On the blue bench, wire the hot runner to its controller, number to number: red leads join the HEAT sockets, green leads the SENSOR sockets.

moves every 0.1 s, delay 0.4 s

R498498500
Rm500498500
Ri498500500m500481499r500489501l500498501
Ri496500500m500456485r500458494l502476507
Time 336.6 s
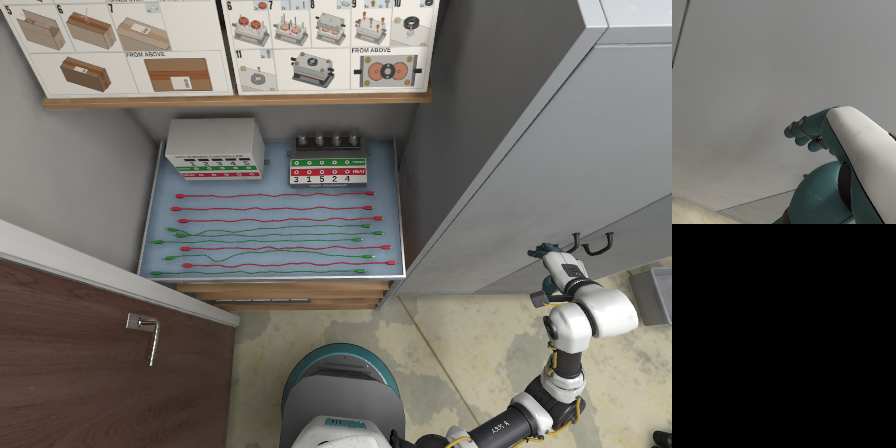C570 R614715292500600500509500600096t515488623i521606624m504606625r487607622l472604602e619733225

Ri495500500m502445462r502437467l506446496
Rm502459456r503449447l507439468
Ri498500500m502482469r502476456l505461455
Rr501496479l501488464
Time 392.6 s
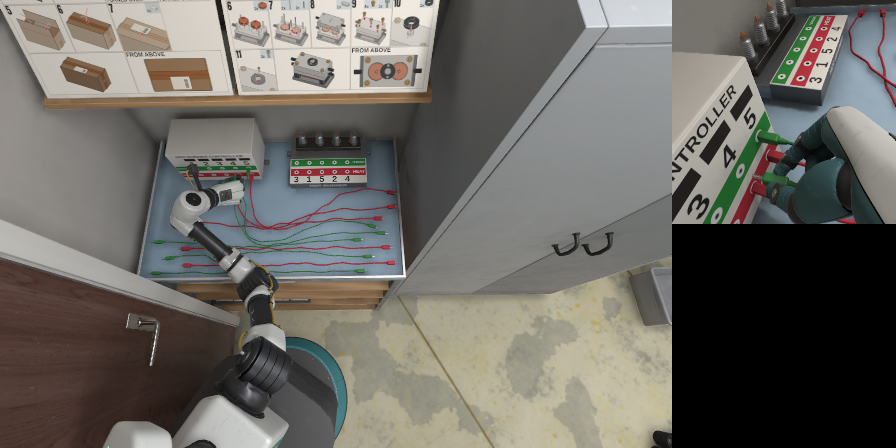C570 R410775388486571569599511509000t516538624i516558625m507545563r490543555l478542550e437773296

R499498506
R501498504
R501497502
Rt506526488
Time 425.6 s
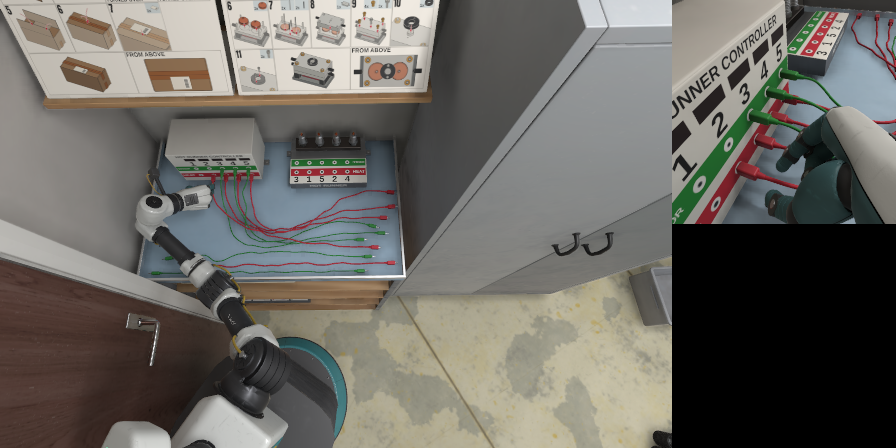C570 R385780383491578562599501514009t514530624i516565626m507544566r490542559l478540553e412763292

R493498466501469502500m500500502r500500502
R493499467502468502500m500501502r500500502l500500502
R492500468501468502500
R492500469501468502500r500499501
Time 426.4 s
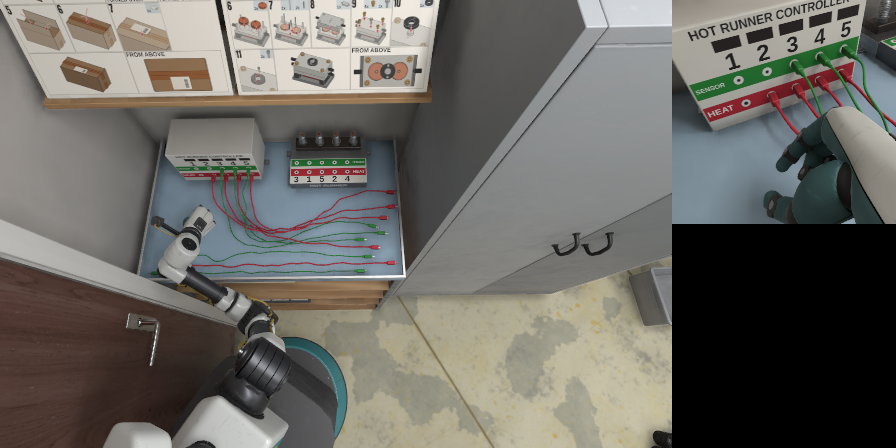C570 R377779356444575535556503583010t515530624i516565626m506543574r490541565l478539559e436788273

R489505471501468502500
R489506472500468502500
R489507473500470502500
R489508474500475501500
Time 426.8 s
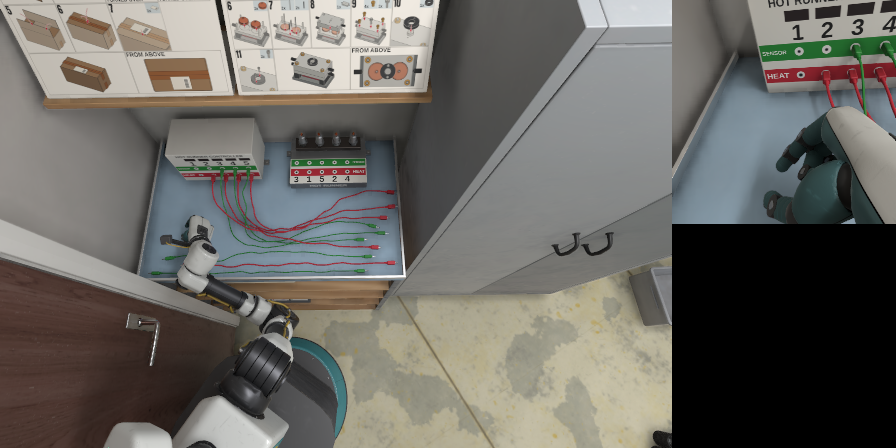C570 R373780343433574509515502599010t515530624i516565626m506543574r490540566l479539560e452791272

R491508482500485501500
R494505491
R497503497500499500500
hold
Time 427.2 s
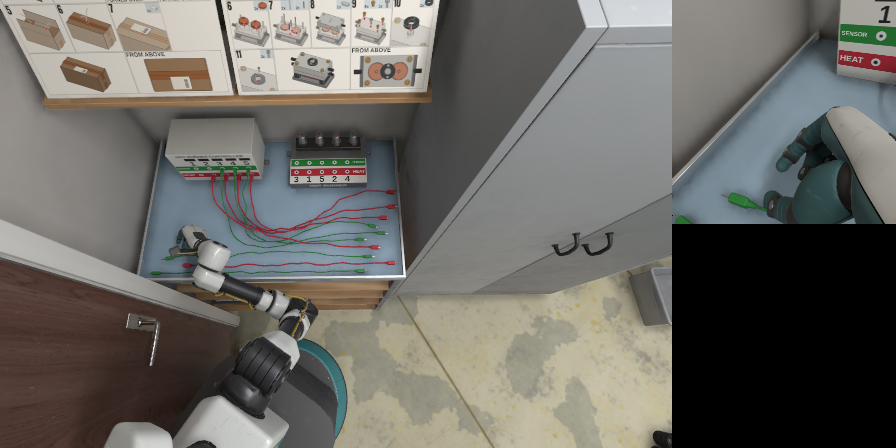C570 R369784331434572481473501596010t515530624i516565626m506543574r490540566l479539560e466788277

hold
hold
hold
R490504499500498500500
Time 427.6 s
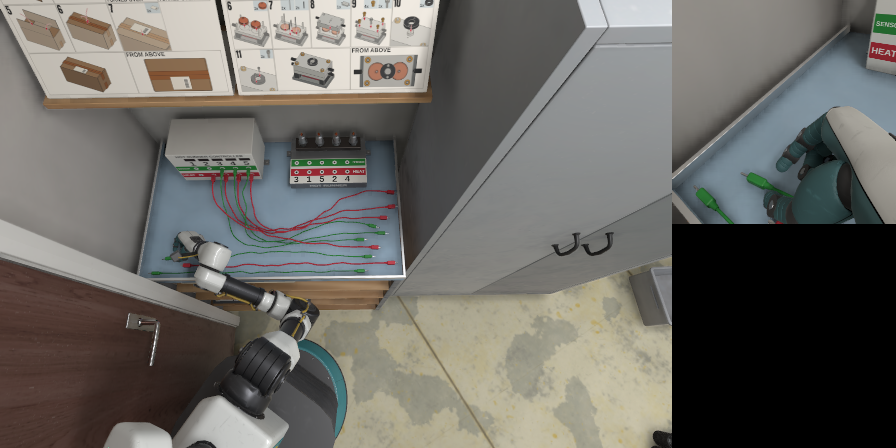C570 R367786327435572475464500593010t515530624i516565626m506543574r490540566l479539560e467788276

R480510498500497500500
R475518497
R478521497501499500500
R487518498
R495511499
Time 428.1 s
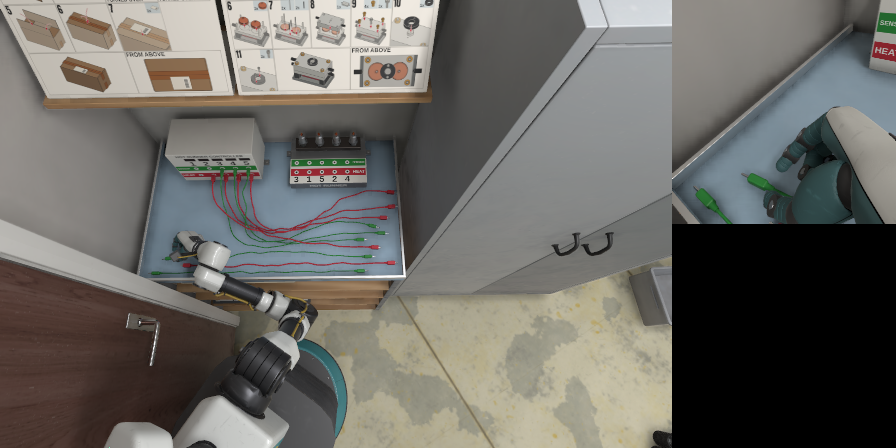C570 R365787328436572474462501593010t515530624i516565626m506543574r490540566l479539560e466789276

R500505499
hold
Rt499499501
Ri499499500
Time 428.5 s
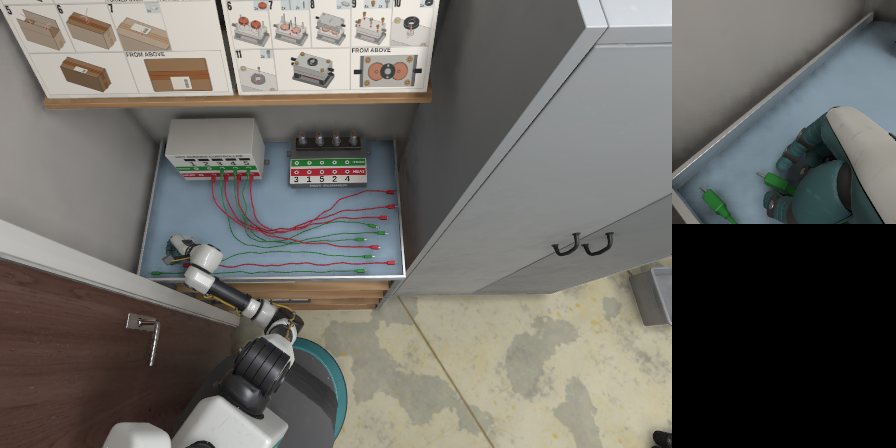C570 R357795327436572473461500592010t515530624i516565626m506543574r490540566l479539560e455792269

hold
Rt499505500i500494500
R499501499i500493500
Rt500506500i501493500
Rt499506500i501493500
R499498501498503499500t499504500i501495500
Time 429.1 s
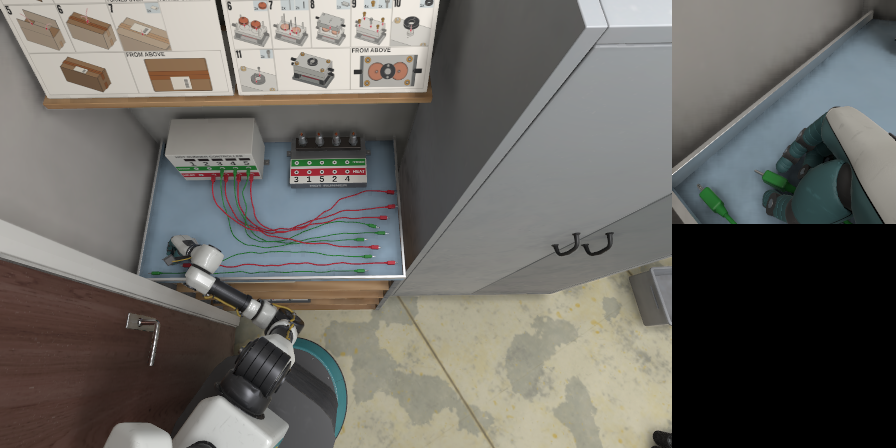C570 R357796327436572473461500592009t516530625i515565626m506543574r490540566l479539560e455792269

R497494504496508497500t500511496i502488495m500500499r500500499l500500499
R495489512494515495500t501521491i504479490m500500497r500500497l500500497
R496483520492522493500t503522491i504479490
R501482528491527492500t503517494i501483493m500500497r500500497l501500497
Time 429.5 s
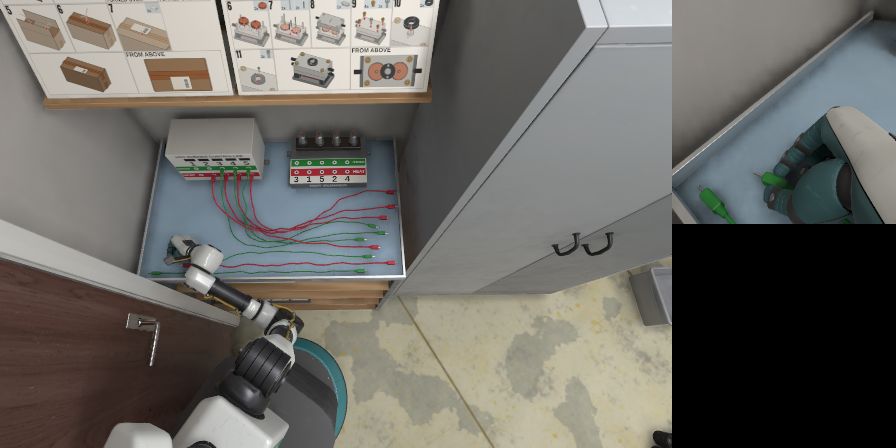C570 R357796327436572473461499592002t516535625i516559627m506543574r490540566l479539560e455792269

R507483534492529493500t506518493i499480491m500500497r500500497l501501498
R512485539493530494500t507521491i504478490m500500497r500500497l501501498
R517486541495531495500t506524490i501475488m500500497r500500497l500500498
R521487542496531495500t507525488i499472485m500500497r500500497l500500498
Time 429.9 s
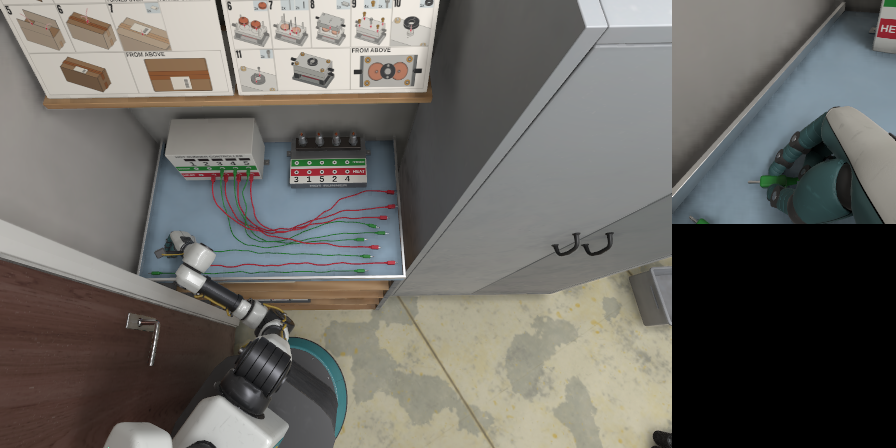C570 R356793332436574479479509597000t513537624i520556626m506543572r490540564l479539557e446791269

R524489542497531496500t508526489i502472486m500500497l500500498
R526489543499531497500t509526488i504473486m500500497r500501498l500501498
R527489542501531497500m500500497l500501498
R526489539502531498500
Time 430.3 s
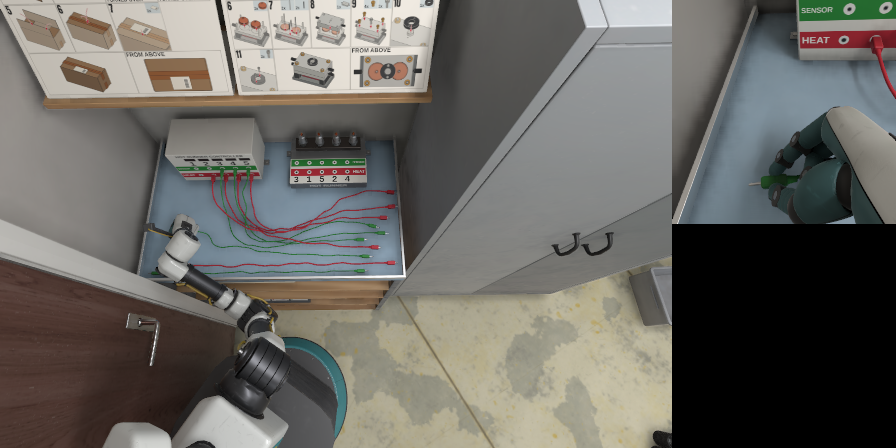C570 R360787348437578498522520596000t513538624i519557626m506544568r490540560l479540555e435786276

R526489535503531499500i505474488m500501498r499501499l500501499
R525489531505531499500
R523488528507531499500t502523490i504477489m500501499r500501499l500501499
R520489522509530499500t501519493i504479491r500501499
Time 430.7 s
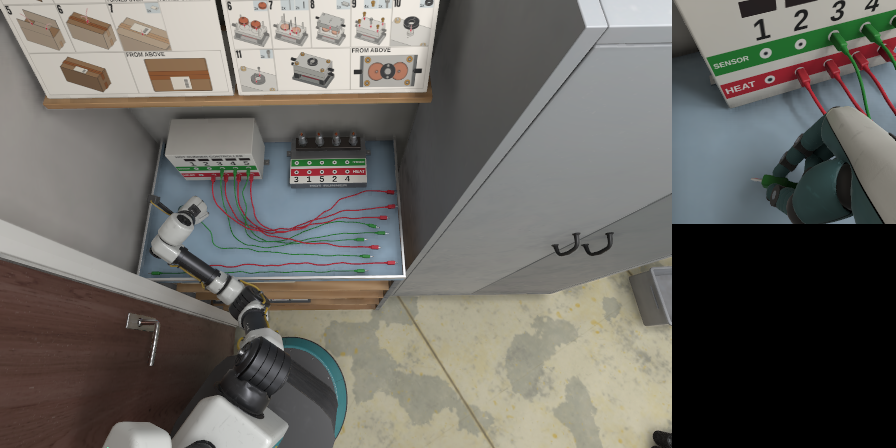C570 R371784367445581522561520577000t516537624i516556625m506544565r490540558l479541552e430779285

R516488516510530499500t501521491i504476489
R511489509510526499500t500520492i503477490r500501499
R506490503508519499500t499512496i502486495r500501499
R503494499505511499500t500511497i502487495
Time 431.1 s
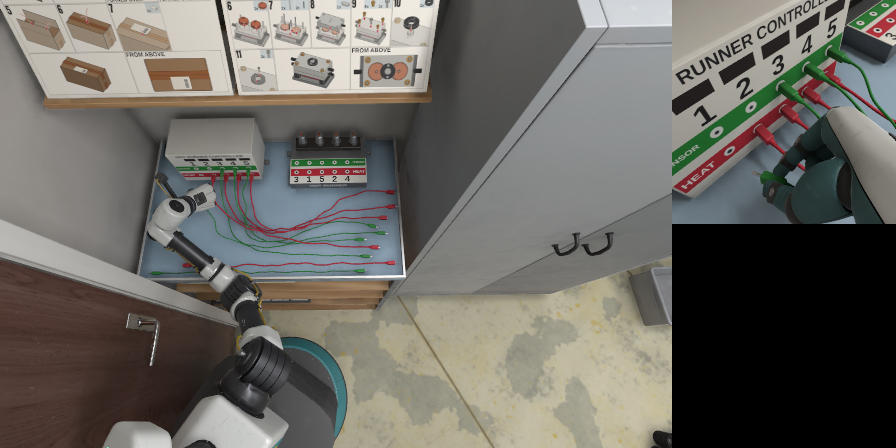C570 R382780382461579547588516545000t519538624i516557626m507545563r490541557l478542551e424772291

hold
R501497499501501500500
hold
hold
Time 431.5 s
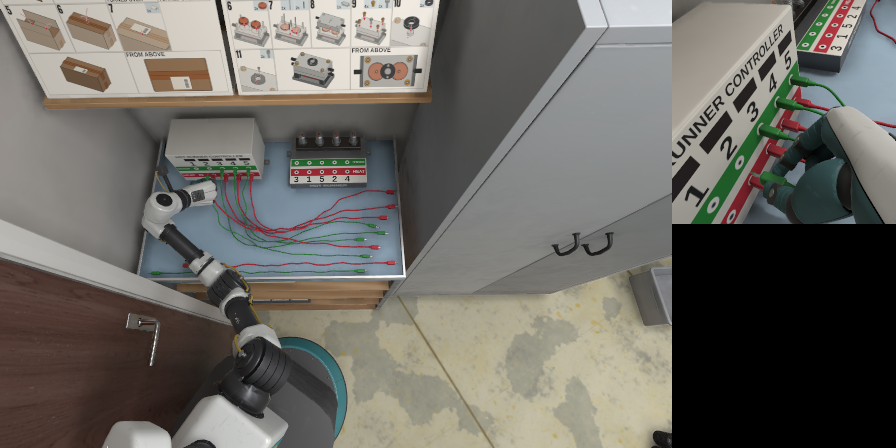C570 R387776388483572567598511513000t518537624i517557626m507545562r490542556l478542551e417766293

hold
hold
hold
R501498498t500513495
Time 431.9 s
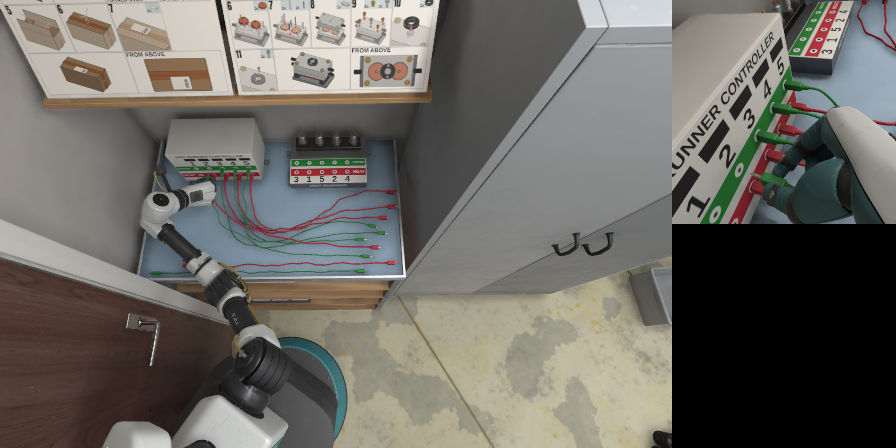C570 R388775388486571569599510510000t518536625i516557626m507545562r490543556l478542551e416765293

hold
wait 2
R500499503503499501500
R501499507506498501500
R501499508505498500500
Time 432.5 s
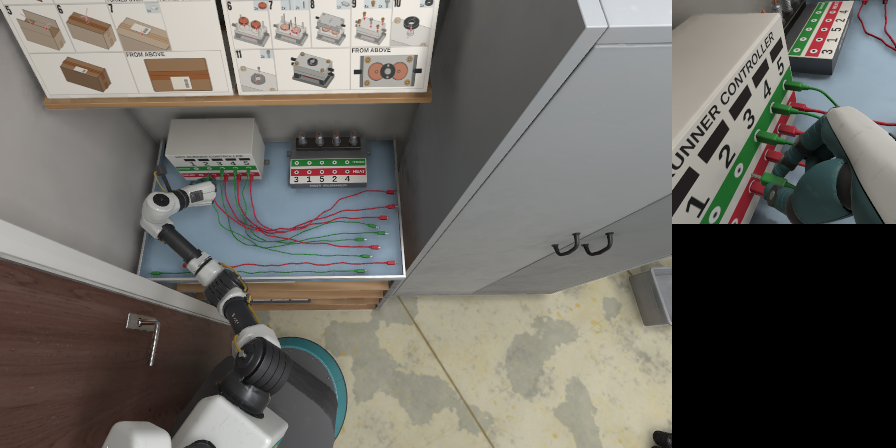C570 R388775388486571569599510510000t517536624i516557626m507545562r490543556l478542551e416765293

R501498507
R500498505
R500498503
R500498501
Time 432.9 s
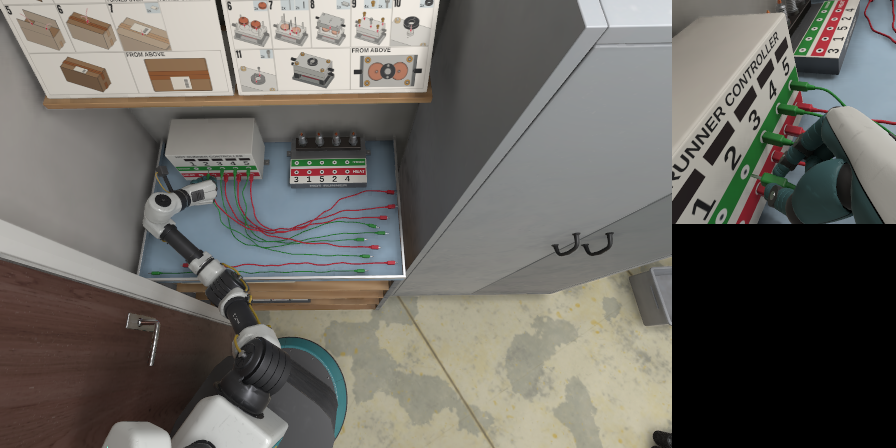C570 R388775390484567572599511512000t517536624i516557626m507545562r490543556l478542551e417766293

hold
Rt502515495i503484494
Rt502517493i503481492
Rt502520492i503478490
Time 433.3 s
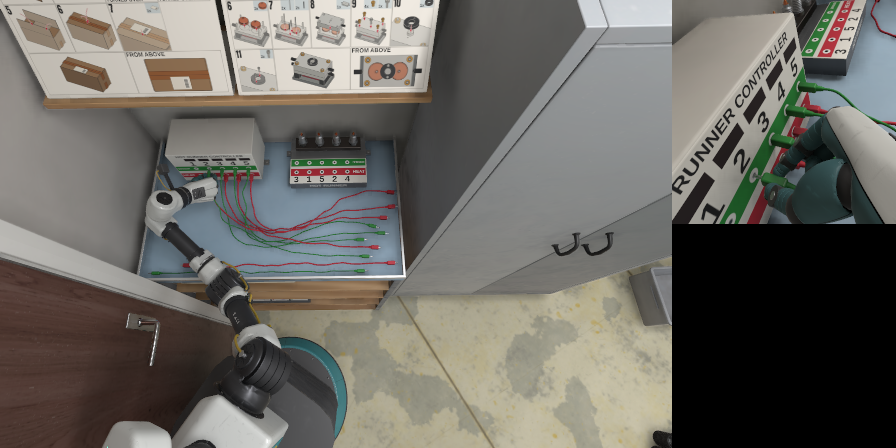C570 R388776392484567573599510512000t517536624i516557626m507545562r490543556l478542551e417765294

R500498501t503528487i505471485
R500498502t503526489i505473487
R499497504t504529487i504469484
R498498504t505532484i506467481
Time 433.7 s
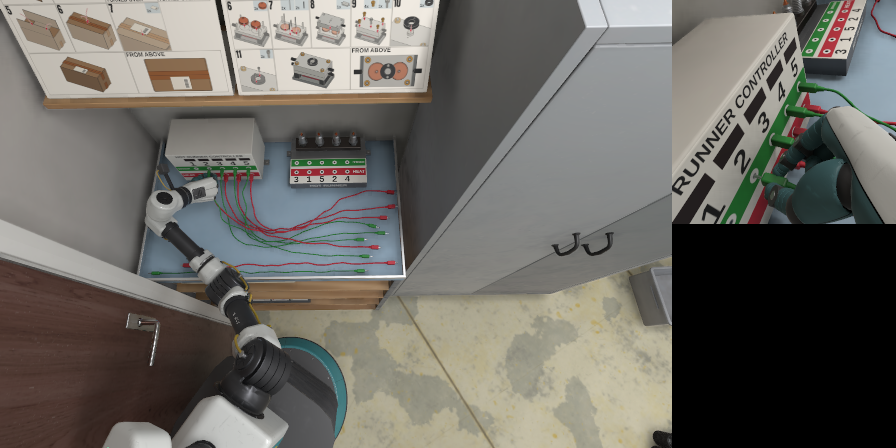C570 R388776392484567573599510512000t517537624i516557626m507545562r490543556l478542551e417765294

R498498504i507467482
R499498504
R499498505
R499499506
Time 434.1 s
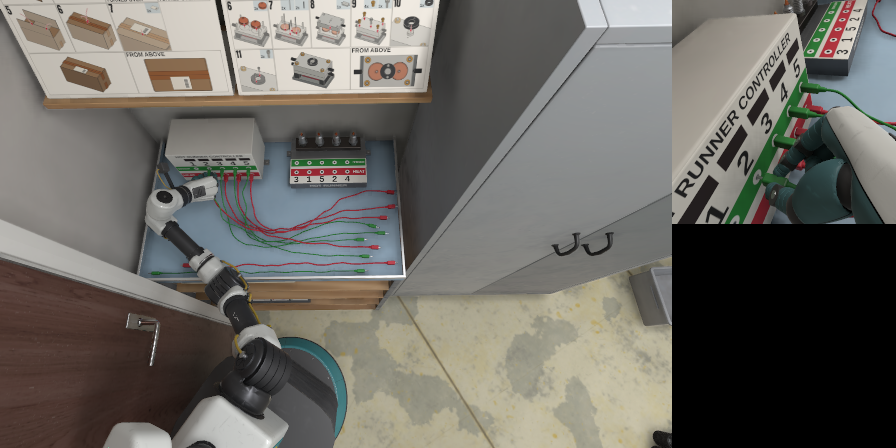C570 R388775393484567573599510512000t516537624i516557625m507545562r490543556l478542551e417764295

R498499507
R498499508
R498499506
hold
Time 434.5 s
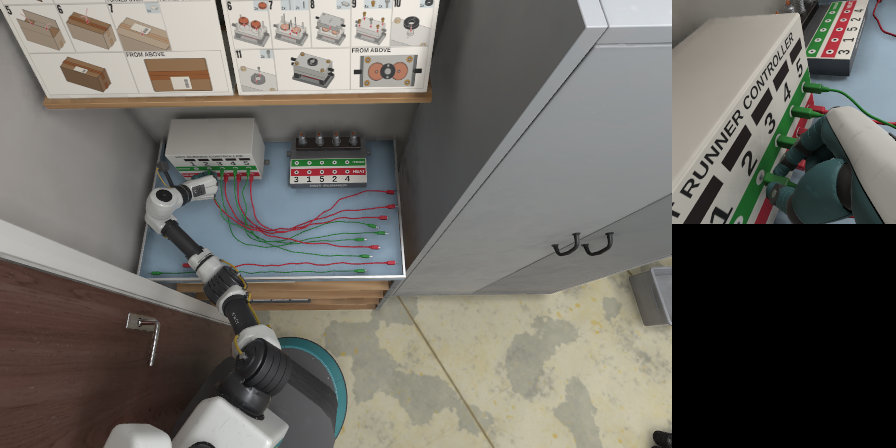C570 R388775394484567572599510512000t516538624i516557626m507545562r490543556l478542551e416763295

R499500505
hold
hold
R499499500t502516494i503482493
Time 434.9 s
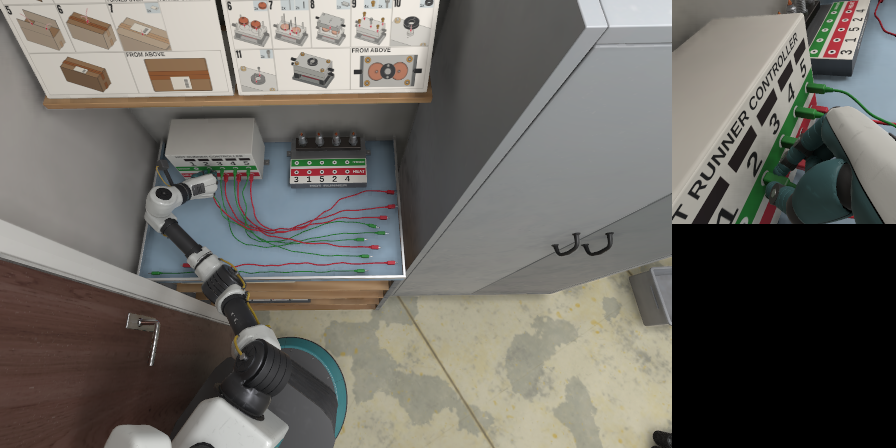C570 R388775395484567572599510512000t516538624i516557626m507545562r490543556l478542551e415761296

R500498496500500500500t499500500i500499500
R500497496t500498500i500502500
R500495495t500496500i500504500
R501489492500498500500t499494499i499507499m500500502r500499502l500499501
R502482486500495500500t499494500i499506499m500497504r500498506l501497503
R504479478501490500500i499504500m500500506r500499504l500498504
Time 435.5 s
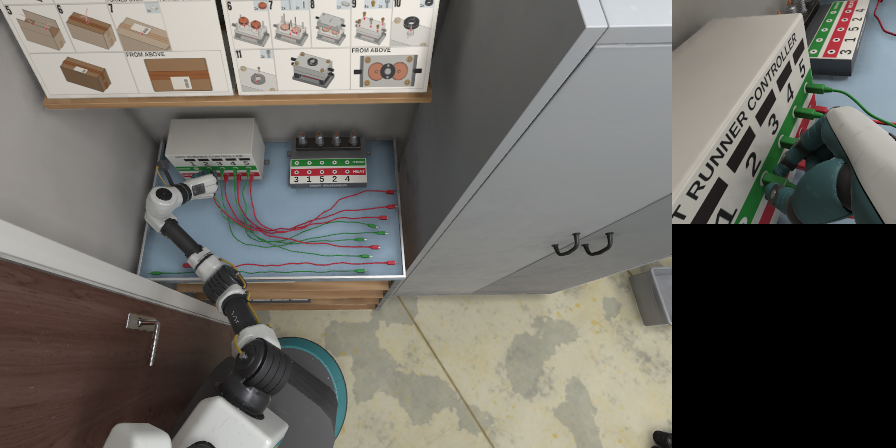C570 R388775395484567572599510512001t516536624i516558626m507545562r490543556l478542551e416762296

R505479470501483499500i500501500m500498506r500499503l501498506
R505483463501478498500i500499500m500501507r500499505
R504488458501475498500l501500504
R503494452501472498500r500500504l500500502
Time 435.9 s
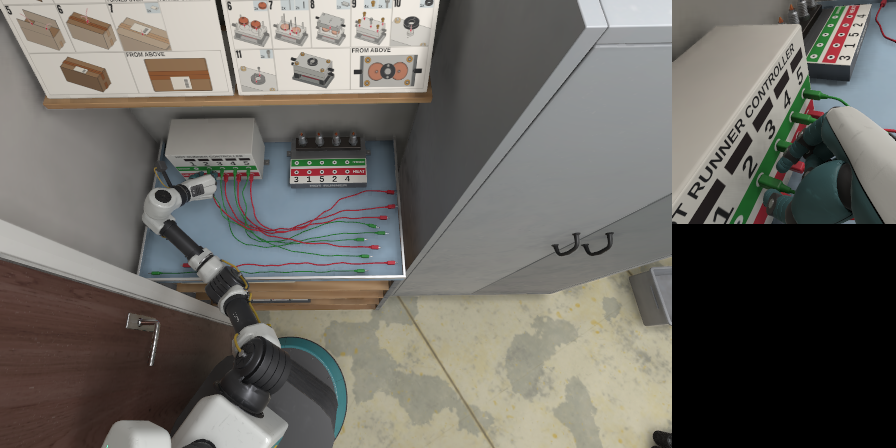C570 R388771391481567571598510516009t516530624i515565625m507543565r490541559l478540553e417764295

R502498449501470498500m499500502l500500502
R501502449501469498500
R500505450501470498500
R500508450501469498500
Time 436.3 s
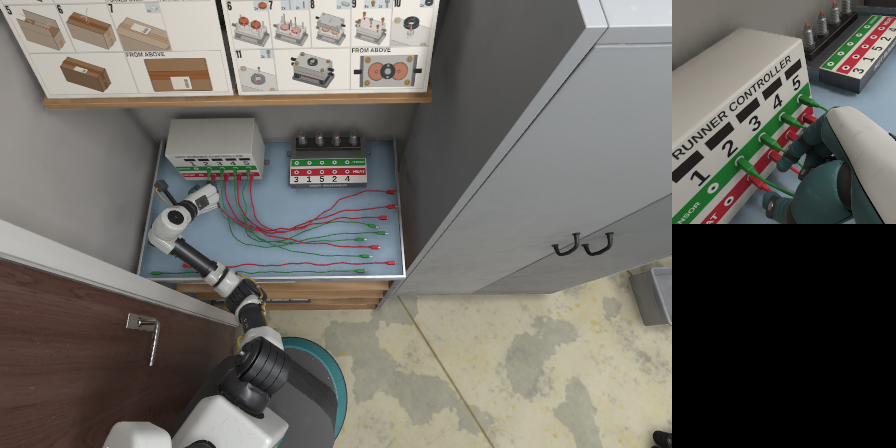C570 R389766376461567563589508546011t515529624i515565625m507544573r490540564l479539558e428776288

R499511452501469498500
R498514452501469498500
R497515454501470498500
R496517456501469498500
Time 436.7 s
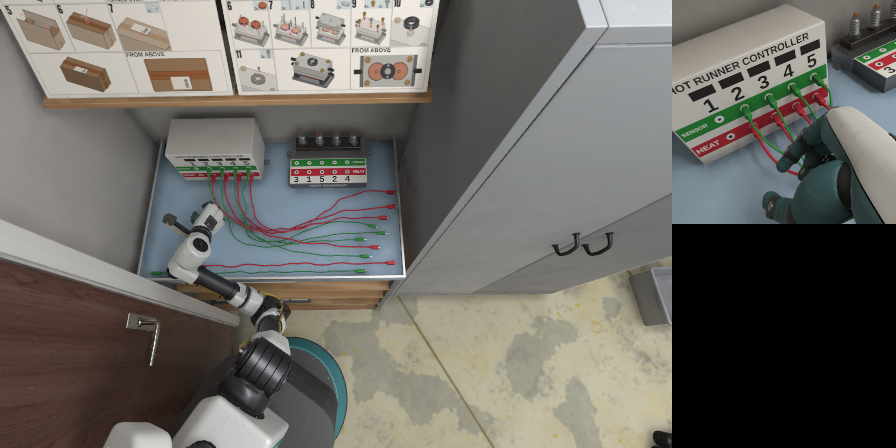C570 R388768355441568543562504578011t515529624i515565625m506543574r490540566l479539560e445787278

R494520458500469498500
R492523463500470499500
R491524470500472499500
R492519481500481499500
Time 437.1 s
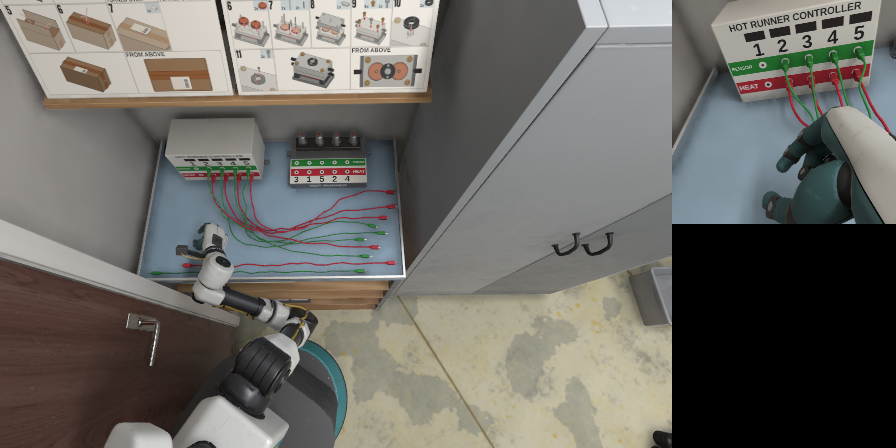C570 R387774335430570516523501597011t515529624i515565625m506543574r490540566l479539560e466791270

R493512492500491499500
R495505498500497500500
hold
hold
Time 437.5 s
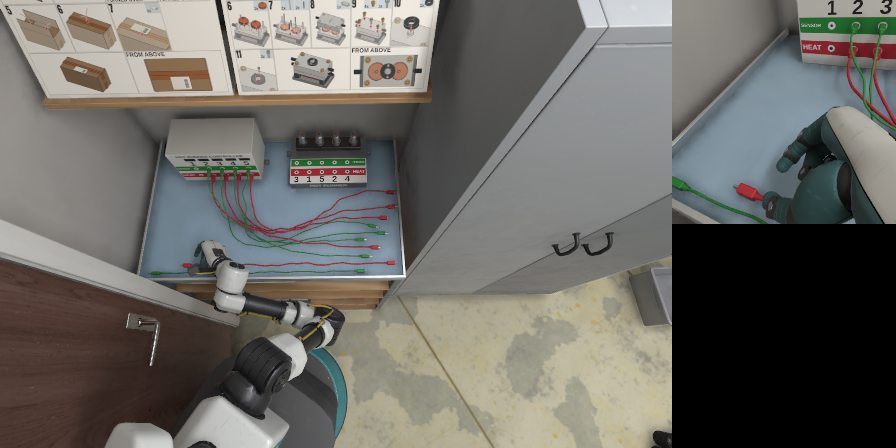C570 R385783320432572488483500599011t515529624i515565625m506543574r490540566l479539560e487785271

hold
hold
hold
R498499500
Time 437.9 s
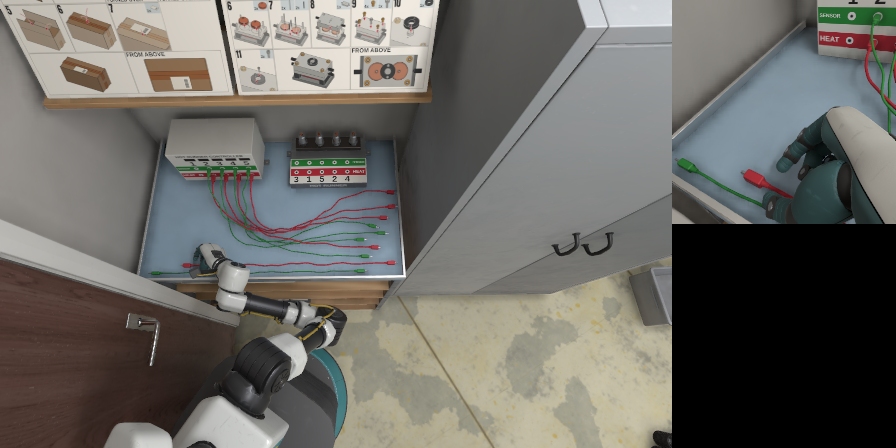C570 R384786319432572485478500598011t515529624i515565625m506543574r490540566l479539560e489784270

R497500500
hold
hold
hold
R490504501
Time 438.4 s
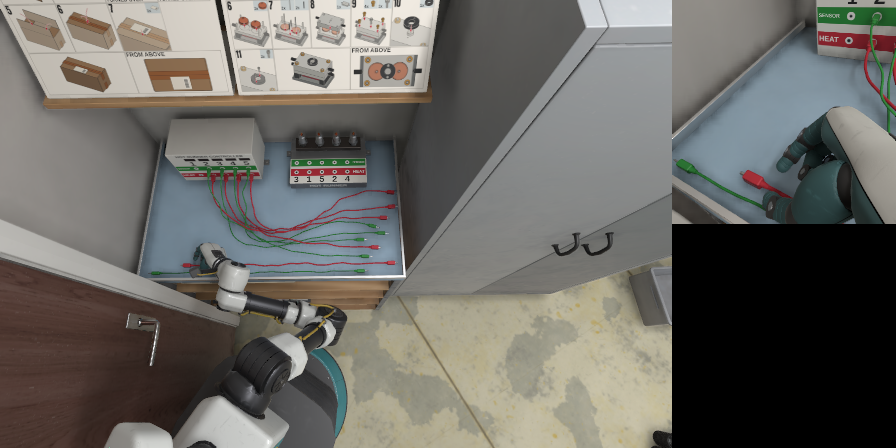C570 R384786319432572485479500598011t515529624i515565625m506543574r490540566l479539560e489784271

R480510502
R474517502
R477521501
R486519501
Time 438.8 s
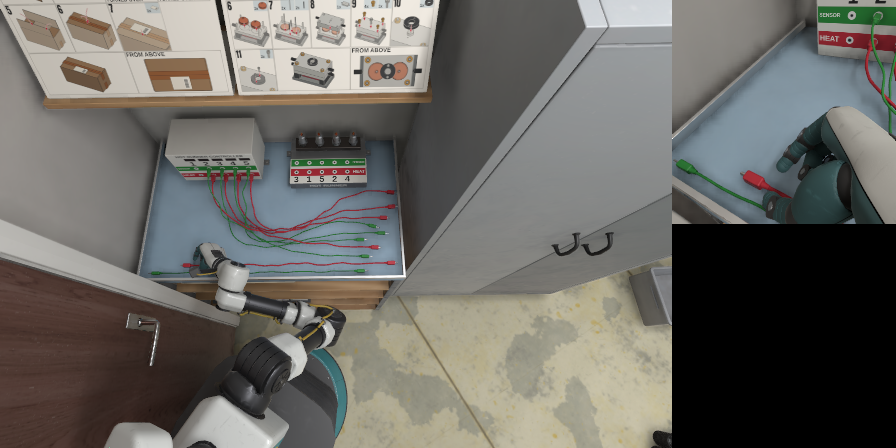C570 R383786320432572485479500598011t515529624i515565625m506543574r490540566l479539560e488785270

R495512500
R500504500500501500500
R500500499
hold
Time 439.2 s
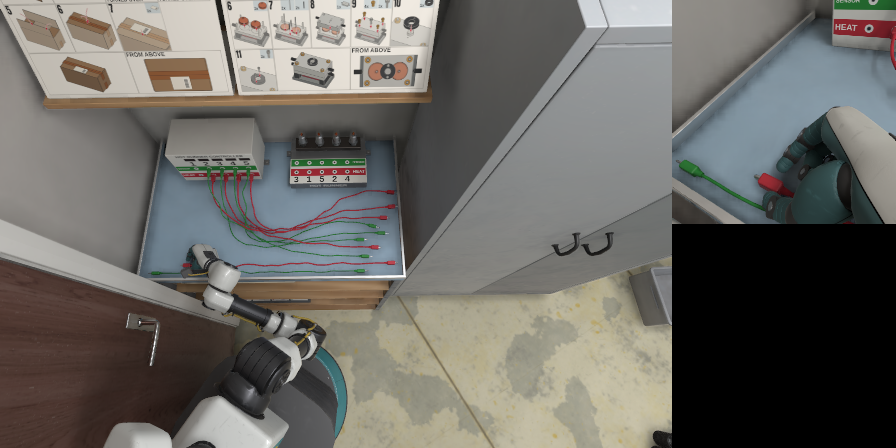C570 R374794321432572485479501598011t515529624i515565625m506543574r490540566l479539560e473793261

Rt500504499i501495499m500500499r500500499l500500499
Rt500507498i501493498m500500497r500500497l501500497
Rt501513497i502487496
R499500499t501518494i502483493m500500497r500500497l501500497
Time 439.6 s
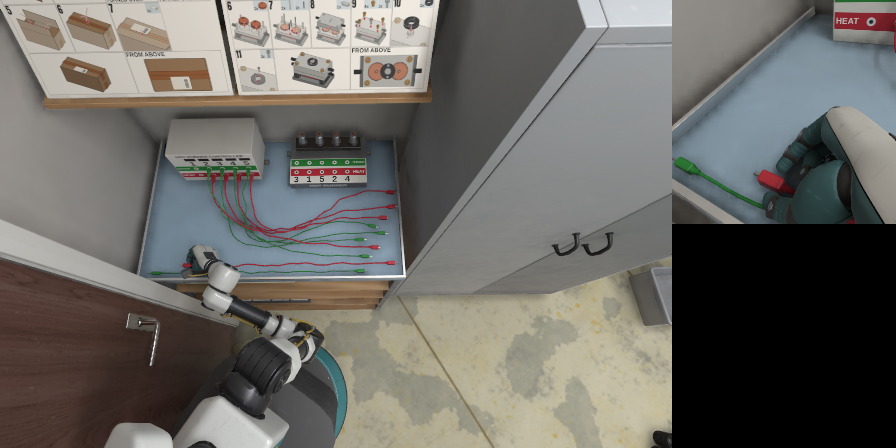C570 R374796321432572485479500598011t515529624i515565625m506543574r490540566l479539560e471793258

Rt500510497i501491497m500500497r500500497l501500497
R500498499t500507498i501493498m500500497
R500495500500501500500m500500497r500500497l500500498
R499489502500503500500i501492498m500500497l500500498
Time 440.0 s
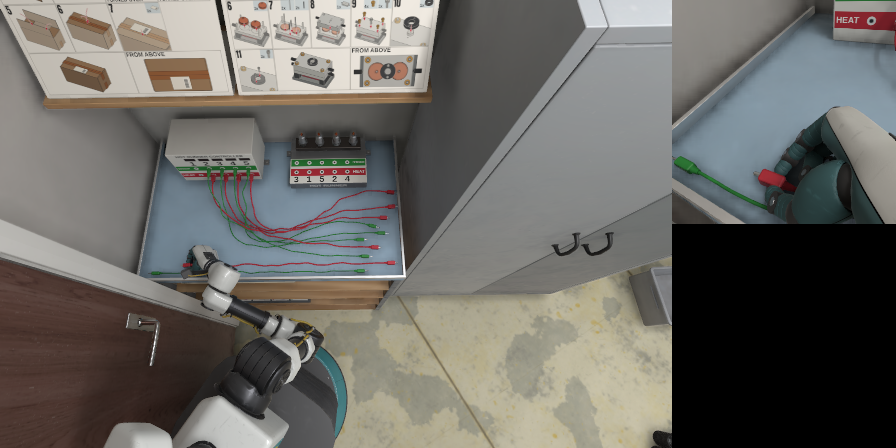C570 R374796321432572485479500598002t516535623i516559624m506543571r490540563l479539557e471793258

R499482507500509501500m500500497r499501497
R500477515499518501500
R501477524499526501500t501508498i501491497m500500497l500501499
R501481531499530501500t501510497i502489496m500501498r500501499l500501499
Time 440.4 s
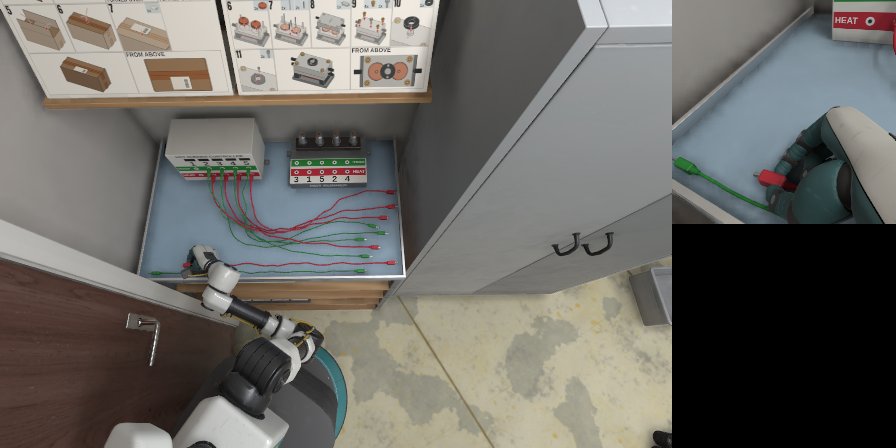C570 R374795321432572486480501598001t515535623i516559624m506543568r491540560l479539554e471793258

R500487536499531501500t501513496i502487495
R500491539498531501500t502516495i503484494m500501499r500501499l500501499
R501493541498531501500t503518494i503482493r500501499
R501494541499532501500t503520492i504479491l500501499
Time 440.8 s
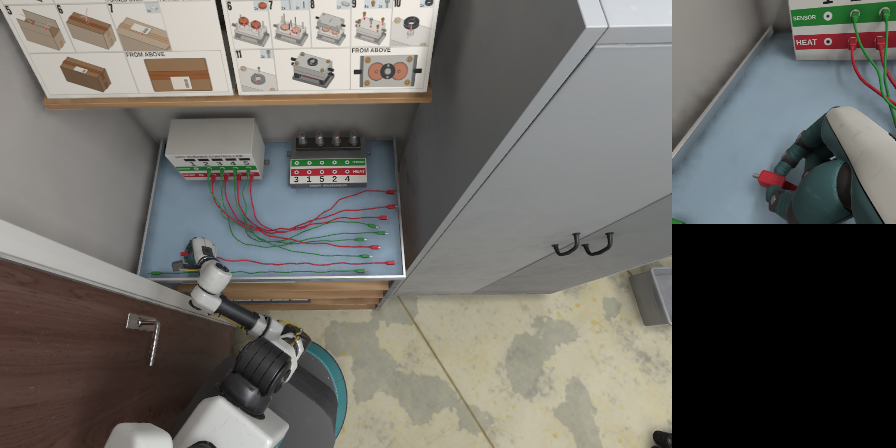C570 R374787329429571504507502600001t515535623i516558624m506544564r490541557l479540552e461795257

R500496542499532501500t503522490i504477489r500501499
R499498542499531501500
R500499543499531501500t504523491i505476489l500501500
R500500543499531501500
